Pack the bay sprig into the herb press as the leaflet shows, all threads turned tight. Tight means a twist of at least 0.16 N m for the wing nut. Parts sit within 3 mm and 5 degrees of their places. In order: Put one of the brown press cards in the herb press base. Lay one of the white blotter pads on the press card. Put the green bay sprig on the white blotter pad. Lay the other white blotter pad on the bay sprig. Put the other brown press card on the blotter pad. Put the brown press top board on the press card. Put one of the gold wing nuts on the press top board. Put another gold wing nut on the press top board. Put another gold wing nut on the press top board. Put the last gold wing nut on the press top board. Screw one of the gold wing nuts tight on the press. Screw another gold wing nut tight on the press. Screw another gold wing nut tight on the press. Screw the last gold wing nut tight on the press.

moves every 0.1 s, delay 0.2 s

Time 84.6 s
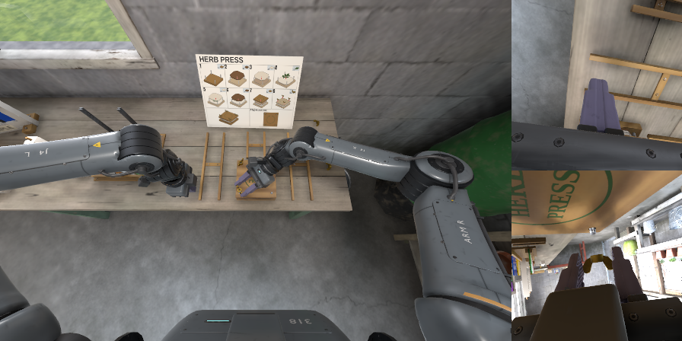C569 R482656289429558460549500413037e592588277 L439650288500600500501500600000e376554264 E500569

R500510501
R500508500
hold
hold
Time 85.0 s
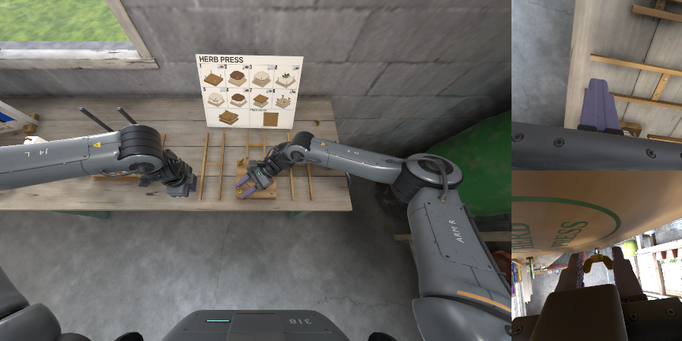C569 R482662289429558460549500413037e590591277 L439650288500600500501500600000e376554264 E500569

R500502500499500500518
hold
hold
hold
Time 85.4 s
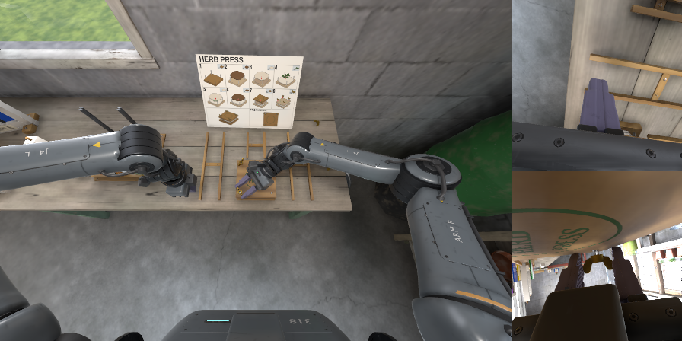C569 R482662289429557459550500413037e590591277 L439650288500600500501500600000e376554264 E500569

hold
hold
R502500500
R504493501
